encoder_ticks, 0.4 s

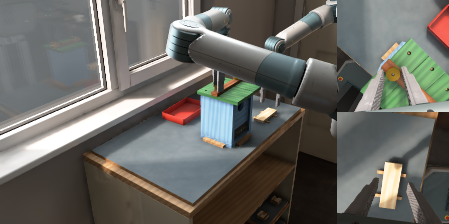R joints 103 64 -122 126 -98 70 -21, 464 -346 90, 0 0 -100, -99 10 0, 63. L joints 104 13 -95 98 -77 87 -50, 560 -25 265, 0 0 -100, 73 -69 0, 38. Torso joints 699. Base. Camera -33 1121 816, 52 -72 -45, -82 -57 -4
3216,2771,663,3485,933,2844,1804,63,3229,2201,971,3159,1169,3034,1476,38,699,0,0,2048

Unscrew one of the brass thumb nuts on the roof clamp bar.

3215,2771,663,3485,932,2843,1804,63,3192,2202,1018,3156,1141,3079,768,38,700,0,0,2048
